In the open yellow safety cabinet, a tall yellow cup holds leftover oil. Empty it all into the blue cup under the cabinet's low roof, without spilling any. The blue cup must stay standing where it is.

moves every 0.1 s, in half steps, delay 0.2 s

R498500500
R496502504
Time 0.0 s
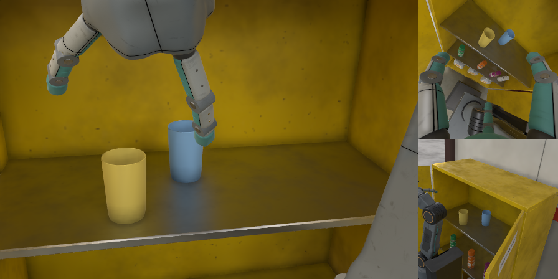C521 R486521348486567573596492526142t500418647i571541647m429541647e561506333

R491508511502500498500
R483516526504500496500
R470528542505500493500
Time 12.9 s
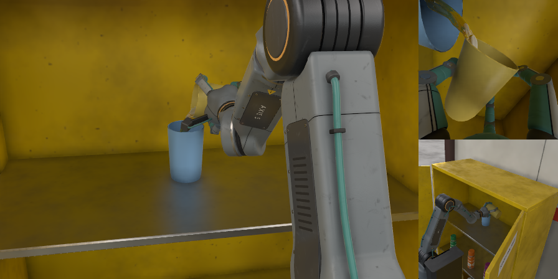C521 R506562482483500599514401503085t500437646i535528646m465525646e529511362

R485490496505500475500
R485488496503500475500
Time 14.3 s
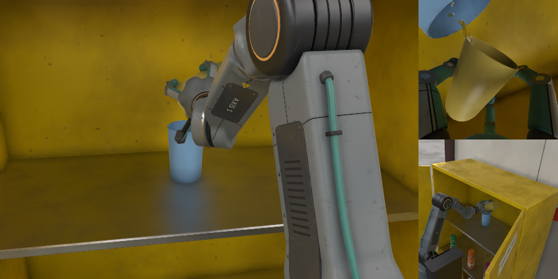C521 R493557480483500599448415491085t500437646i535528646m465526646e525510359

hold
hold
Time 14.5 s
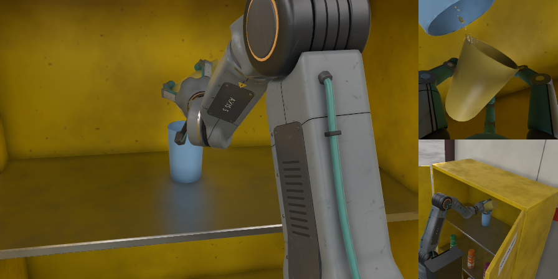C521 R492557480483499599444418490085t500437646i535528646m465526646e524510359

hold
hold
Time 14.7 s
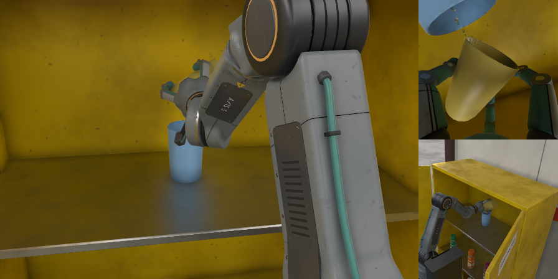C521 R492557479483500599443419490085t500437646i535528646m465526646e524510358

hold
hold
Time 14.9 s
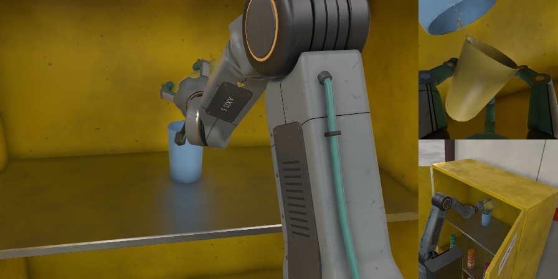C521 R492557479483500599443419490085t500437646i535528646m465526646e524510358

hold
hold
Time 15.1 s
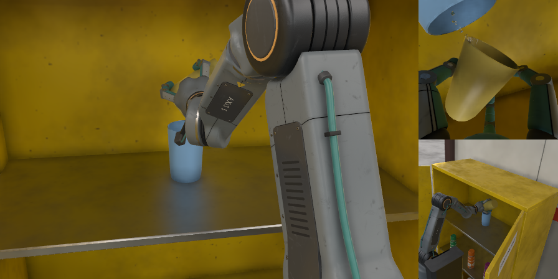C521 R492557479483500599443419490085t500437646i535528646m465526646e524510358

hold
hold
